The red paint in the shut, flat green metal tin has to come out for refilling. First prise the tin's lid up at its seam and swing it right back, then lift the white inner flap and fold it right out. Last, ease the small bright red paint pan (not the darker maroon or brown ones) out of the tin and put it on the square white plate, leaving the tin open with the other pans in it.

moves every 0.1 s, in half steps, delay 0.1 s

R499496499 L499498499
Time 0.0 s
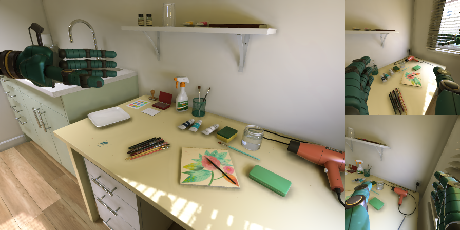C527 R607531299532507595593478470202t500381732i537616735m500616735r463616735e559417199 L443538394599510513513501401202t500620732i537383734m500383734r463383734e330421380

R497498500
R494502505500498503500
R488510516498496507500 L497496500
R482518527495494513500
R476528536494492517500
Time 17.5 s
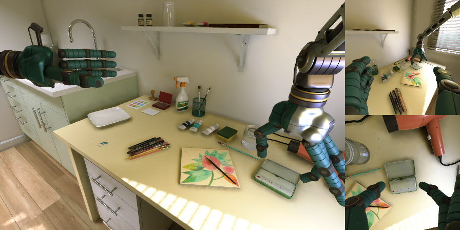C527 R595606365506600505553501415108t500428732i537664707m500564734r463664707e562449277 L443538394599510513513501401202t500620732i537383734m500383734r463383734e330421380

R495498491498544504500t500506500m500488500e489502526
R493500493498546504500t500511500m500488500e488500525
R493500493499546501500t500512500m500488494e491504519
R495500491499546501500t500512500m500489487e491504519
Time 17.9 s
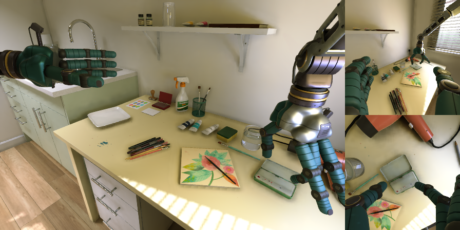C527 R594606363505600503519502402084t500437732i537664707m500549733r463664707e560447280 L443538395599510513513501401202t500620732i537383734m500383734r463383734e330421380

R493498493500544503500t500512499m500493490
R496496493500544503500t500512493m500497491
R495500491497544503500t500511487m500499496
R495500491497544503500t500504498m500497497
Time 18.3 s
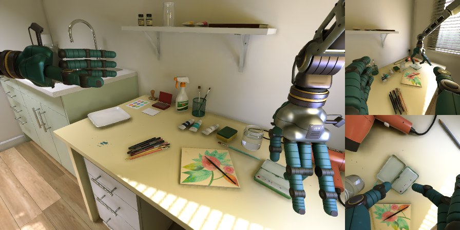C527 R592607362503600501483501401061t500452726i537664707m500541720r463664707e558446283 L443538394599510513513501401202t500620732i537383734m500383734r463383734e330421379

R495500491500544503500t500504505i500496503m500491497r500496503
R495500491500546503500t500502496i500500499m500501500r500500499
R493500490499544501500t500504496i500499500m500498500r500499500
R495500491499542501500t500507493i500494505m500494498r500494505
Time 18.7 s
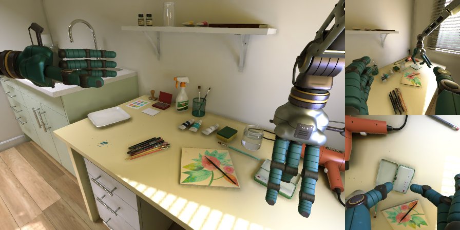C527 R591608360501600500449500414054t500456723i537662708m500538719r463662708e557446284 L443538394599510513513501401202t500620732i537383734m500383734r463383734e330421379

R495502494500538503500t500510496i500492507m500485495r500492507
R496508493500528503500t500497499i500502499m500505501r500502499
R497514494499518501500t500495497i500507495m500510503r500507494e495518518
R497520497499510501500
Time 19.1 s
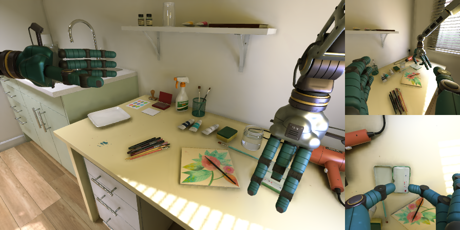C527 R590610359498600499430498428049t500459719i537662709m500537719r463661709e556447286 L443538394599510513513501401202t500620732i537383734m500383734r463383734e330421380

R499522499500504500500
R499522496t500499499r500501499
R500516497
R500508497
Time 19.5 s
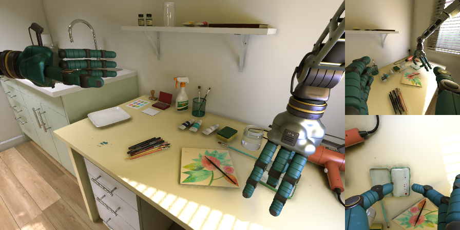C527 R590615359498600499429498430056t500456717i537663708m500541720r463664706e556451287 L443538394599510513513501401202t500620732i537383734m500383734r463383734e330421380

R500504497
hold
hold
hold
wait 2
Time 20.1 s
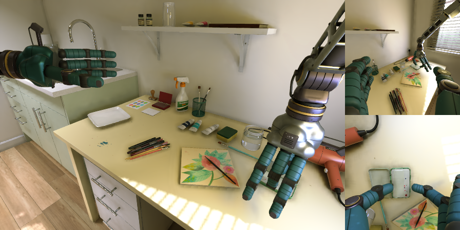C527 R590616359498600499429498430056t500457717i537663708m500541720r463664706e556451287 L443538394599510513513501401202t500620732i537383734m500383734r463383734e330421380

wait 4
R500502500499498499500
R501508501499496499500
R500510500
R499508496
R497504494
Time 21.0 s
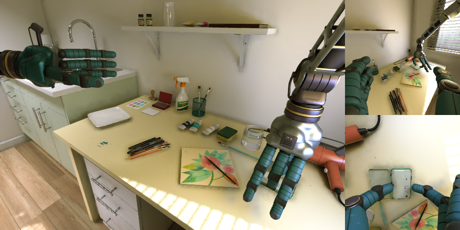C527 R590618359499600498430498428056t500457717i537663708m500541720r463664706e556453288 L443538395599510513513500401202t500620732i537383734m500383734r463383734e330421380

R497502494
R495502494
R495502494
R496500496
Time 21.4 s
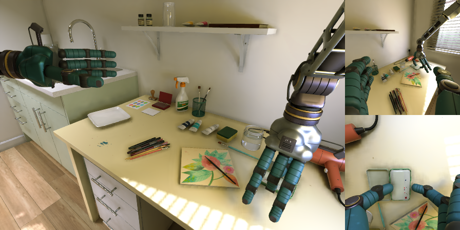C527 R589620359499600499430498428056t500457717i537663708m500541720r463664706e556453288 L443538394599510513513501401202t500620732i537383734m500383734r463383734e330421380

R496500493
R496500493
R496498493
R497496494
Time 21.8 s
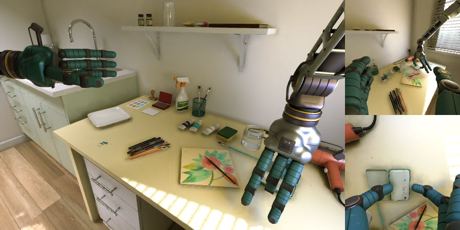C527 R589620358499600499430499428057t500456717i537663708m500541720r463664706e556452288 L443538394599510513513501401202t500620732i537383734m500383734r463383734e330421380

R499492496
R497488497
R497486497
R497484497
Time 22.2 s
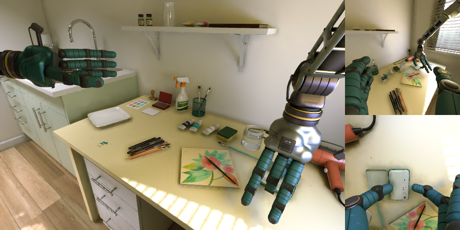C527 R588618358499600499430499428057t500456717i537663708m500541720r463664706e556451288 L443538394599510513513501401202t500620732i537383734m500383734r463383734e330421380

R497480494
R496476493
R495474491
R491472490
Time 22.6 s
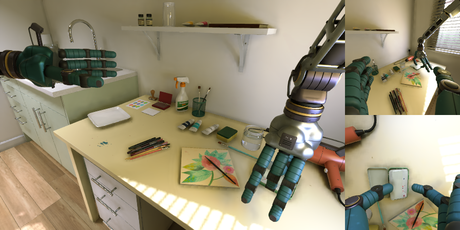C527 R588614357499600499430499428057t500456717i537663708m500541720r463664706e556447286 L443538394599510513513501401202t500620732i537383734m500383734r463383734e330421380

R488470487
R484470482
R483472478
R481474477
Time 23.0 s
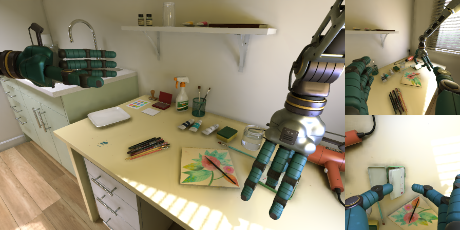C527 R585609354500600499430499428057t500456717i537663708m500541720r463664706e555439284 L443538394599509513513500401202t500620732i537383734m500383734r463383734e330421380

R477478475e495476494
R474482472e493478495
R473486470e495482494
R474492472e497488494
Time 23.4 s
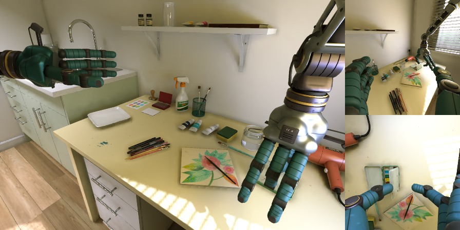C527 R580605349500600499430500428057t500456717i537663708m500541720r463664706e553432281 L443538394599510513513500401202t500620732i537383734m500383734r463383734e330421379

R474496472e499492499
R476504473e500498500
R477508475e501504501
R480510478e500504503
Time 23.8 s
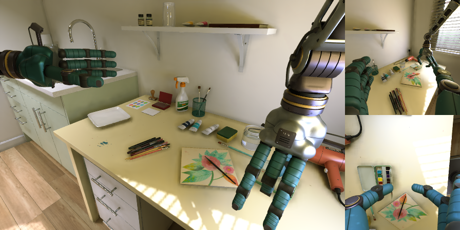C527 R574605343500600499430499428057t500456717i537663708m500541720r463664706e552428281 L443538394599510513513501401202t500620732i537383734m500383734r463383734e330421380

R482508481
R485508484
R489508488
R493504493
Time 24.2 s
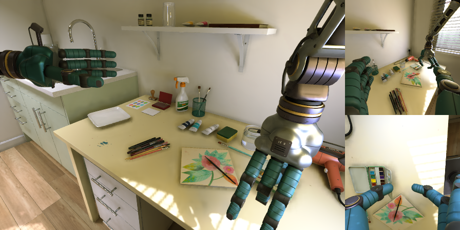C527 R571608339499600499430499428057t500456717i537663708m500541720r463664706e552428281 L443538394599510513513501401202t500620732i537383734m500383734r463383734e330421380

hold
hold
R500498503500494500500t500498504m500503505
R500498506500486497500t500497506m500503506
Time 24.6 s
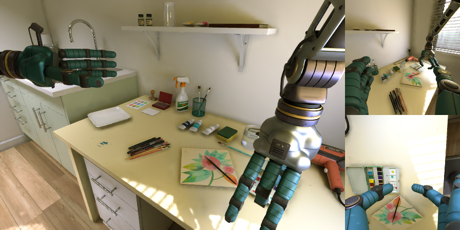C527 R570608339499600499431498428057t500456717i537663708m500541720r463664706e552428281 L443538394599510513513501401202t500620732i537383734m500383734r463383734e330421380

R501498513502476493500
R499498520505466490500
R499498525503458489500
R499498528503452486500
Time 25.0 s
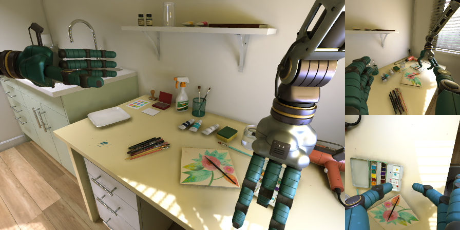C527 R570609343504600501448503415064t500452724i537663708m500544726r463664706e550428285 L443538394599510513513501401202t500620732i537383734m500383734r463383734e330421380

R499498531505450485500
R497498530505450485500e471494537
R500498530503450486500e470494538
R500496530503450486500e470498538
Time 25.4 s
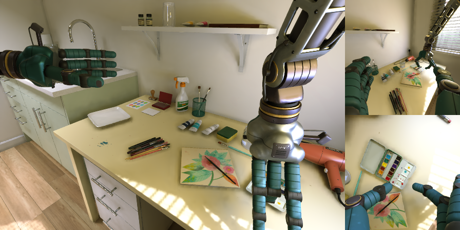C527 R571609349513599506480509402063t500453723i537663708m500544726r463664706e546426289 L443538394599510513513501401202t500620732i537383734m500383734r463383734e330421380

R500498530503450486500
R500498527503452486500
R502498523505460487500
R501496518505470490500
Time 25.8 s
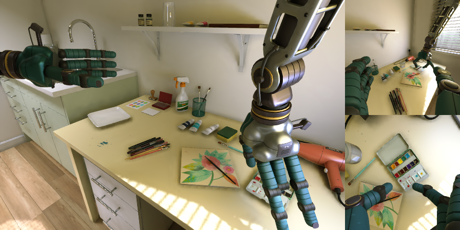C527 R571609357519597516525511404063t500453723i537663708m500544726r463664706e537424299 L443538394599510513513500401202t500620732i537383734m500383734r463383734e330421380

R501496516503474492500e466502537
R499498514500474492500
R501500513500472492500e523512484
R501500516503470492500e547518462
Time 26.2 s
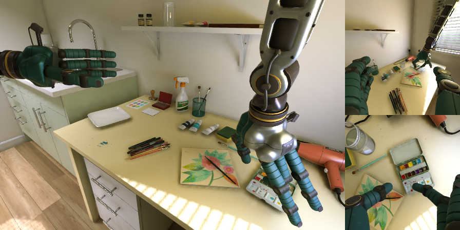C527 R571609362520595522546510412063t500453723i537663708m500544726r463664706e534424301 L443538395599510513513500401202t500620732i537383734m500383734r463383734e330421380

R504500516505468490500e550522460
R502504520506466492500e548528461
R502508520505470493500e544532465
R501514513504478496500e538534473
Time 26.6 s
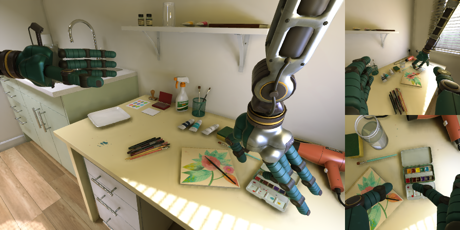C527 R571611366521593529568507427063t500453723i537663708m500544726r463664706e543429295 L443538394599510513513500401202t500620732i537383734m500383734r463383734e330421379

R501514507503486497500
R501510501
R500508497503500500500
hold
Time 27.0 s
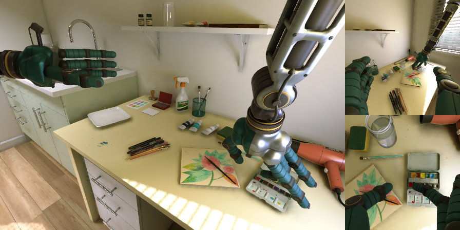C527 R571614368520593531574507433063t500453723i537663708m500544726r463664706e546433293 L443538395599510513513501401202t500620732i537383734m500383734r463383734e330421380

hold
R500496497
hold
hold
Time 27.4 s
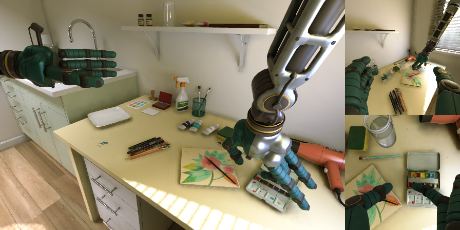C527 R571614368520593532574507433063t500453723i537663708m500544726r463664706e547433292 L443538394599510513513500401202t500620732i537383734m500383734r463383734e330421380

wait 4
R499498499
R499502501
R498504504501502501500
R497504506
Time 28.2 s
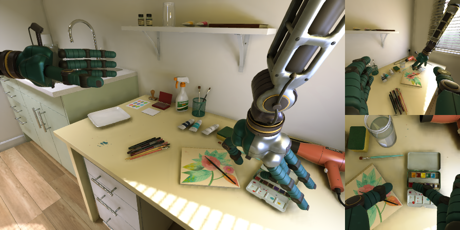C527 R571615369520593532574507433063t500453723i537663708m500544726r463664706e547434292 L443538394599510513513501401202t500620732i537383734m500383734r463383734e330421380

R497504506
R497504503
R500506500
R500506497
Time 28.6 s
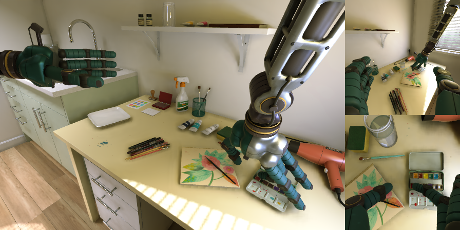C527 R570616370520593532573508433063t500453723i537663708m500544726r463664706e547436293 L443538395599510513513500401202t500620732i537383734m500383734r463383734e330421380

R500504497
R500504497
R500504497
R499496499
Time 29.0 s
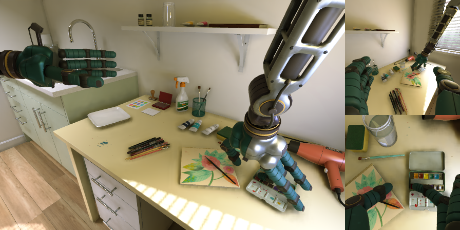C527 R571618370520593532573508433062t500453723i537663708m500543725r463664706e548437293 L443538394599510513513501401202t500620732i537383734m500383734r463383734e330421380

Rm500501501
hold
hold
hold
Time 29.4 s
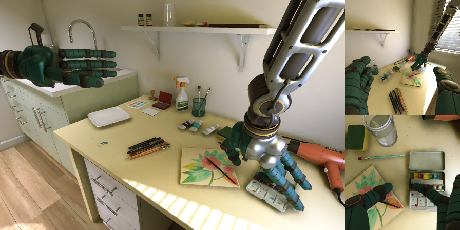C527 R570617370520593532574508433063t500453723i537663708m500544726r463664706e547437293 L443538395599510513513500401202t500620732i537383734m500383734r463383734e330421380

hold
R502494496503502500500
R505492493
R508494488
R506498489
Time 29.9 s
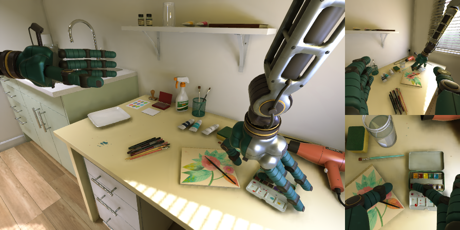C527 R571617370520592533573508432063t500453723i537663708m500544726r463664706e549437291 L443538394599510513513500401202t500620732i537383734m500383734r463383734e330421380

R505502493
R501504499
R496502504
R490500507
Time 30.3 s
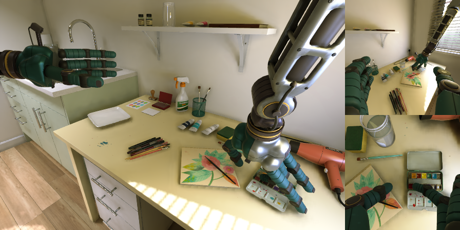C527 R572618369520592533573509432063t500453723i537663708m500544726r463664706e550438291 L443538394599510513513500401202t500620732i537383734m500383734r463383734e330421380

R490500507
R493498507
R494490508
R492482510
